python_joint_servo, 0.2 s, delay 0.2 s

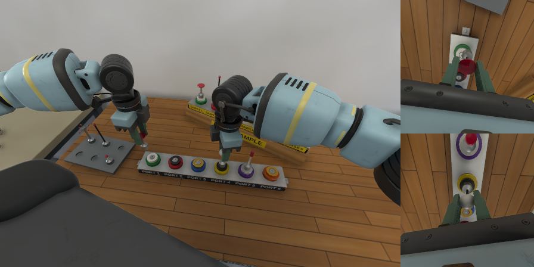R joints 113 -5 -95 72 -87 86 -45, 478 94 116, 0 -1 -100, -85 -52 0, 25. L joints 114 72 -92 119 92 -90 150, 414 353 143, 0 0 -100, 98 22 0, 31. Torso joints 452. Base. Head 24 45. Camera 160 33 519, 65 29 -71, 41 -91 0
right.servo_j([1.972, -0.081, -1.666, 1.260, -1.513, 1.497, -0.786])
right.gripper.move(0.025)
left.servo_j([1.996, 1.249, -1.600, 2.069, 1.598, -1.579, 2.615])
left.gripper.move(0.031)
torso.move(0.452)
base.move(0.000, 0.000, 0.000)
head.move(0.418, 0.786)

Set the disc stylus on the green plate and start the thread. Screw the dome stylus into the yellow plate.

right.servo_j([1.974, -0.084, -1.674, 1.256, -1.511, 1.495, -0.317])
right.gripper.move(0.000)
left.servo_j([1.995, 1.202, -1.584, 2.086, 1.617, -1.587, 2.767])
left.gripper.move(0.028)
